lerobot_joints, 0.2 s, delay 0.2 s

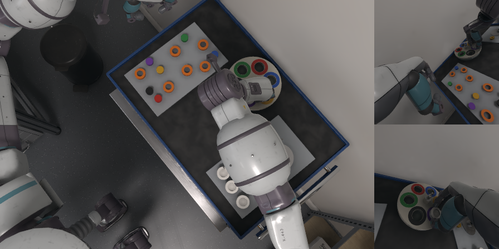R joints 135 19 -91 96 65 -101 101, 791 49 64, 0 0 -100, 88 -48 0, 31, tips 21 32 153, 33 84 154, 9 84 154. L joints 113 69 -46 107 86 -87 15, 697 392 193, 1 0 -100, -94 35 -1, 24, tips 24 -27 133, 25 -89 135, 8 -54 93. Torso joints 333. Base. Camera 486 -25 1042, 10 13 -99, 77 -63 0
{"right_j1.pos": 134.8, "right_j2.pos": 19.2, "right_j3.pos": -90.9, "right_j4.pos": 96.0, "right_j5.pos": 64.6, "right_j6.pos": -100.9, "right_j7.pos": 101.5, "right_grip.pos": 26, "right_thumb_x.pos": 21.2, "right_thumb_y.pos": 32.2, "right_thumb_z.pos": 152.8, "right_index_x.pos": 33.5, "right_index_y.pos": 84.1, "right_index_z.pos": 154.4, "right_middle_x.pos": 9.2, "right_middle_y.pos": 83.7, "right_middle_z.pos": 154.2, "left_j1.pos": 113.2, "left_j2.pos": 69.3, "left_j3.pos": -46.2, "left_j4.pos": 106.8, "left_j5.pos": 86.0, "left_j6.pos": -87.3, "left_j7.pos": 14.8, "left_grip.pos": 20, "left_thumb_x.pos": 23.8, "left_thumb_y.pos": -27.4, "left_thumb_z.pos": 133.0, "left_index_x.pos": 25.0, "left_index_y.pos": -88.8, "left_index_z.pos": 135.2, "left_middle_x.pos": 8.1, "left_middle_y.pos": -54.1, "left_middle_z.pos": 92.9, "t1.pos": 332.9, "forward.pos": 0.0, "left.pos": 0.0, "turn_left.pos": 0.0}

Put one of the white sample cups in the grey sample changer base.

{"right_j1.pos": 134.6, "right_j2.pos": 19.2, "right_j3.pos": -91.0, "right_j4.pos": 96.1, "right_j5.pos": 64.3, "right_j6.pos": -100.7, "right_j7.pos": 101.6, "right_grip.pos": 14, "right_thumb_x.pos": 22.4, "right_thumb_y.pos": 41.7, "right_thumb_z.pos": 151.1, "right_index_x.pos": 32.7, "right_index_y.pos": 78.9, "right_index_z.pos": 153.3, "right_middle_x.pos": 9.0, "right_middle_y.pos": 78.2, "right_middle_z.pos": 152.4, "left_j1.pos": 113.3, "left_j2.pos": 69.2, "left_j3.pos": -46.1, "left_j4.pos": 106.7, "left_j5.pos": 86.0, "left_j6.pos": -87.4, "left_j7.pos": 14.7, "left_grip.pos": 20, "left_thumb_x.pos": 23.7, "left_thumb_y.pos": -27.4, "left_thumb_z.pos": 132.9, "left_index_x.pos": 24.7, "left_index_y.pos": -88.6, "left_index_z.pos": 135.5, "left_middle_x.pos": 8.6, "left_middle_y.pos": -54.2, "left_middle_z.pos": 93.0, "t1.pos": 332.2, "forward.pos": 0.0, "left.pos": 0.1, "turn_left.pos": 0.0}
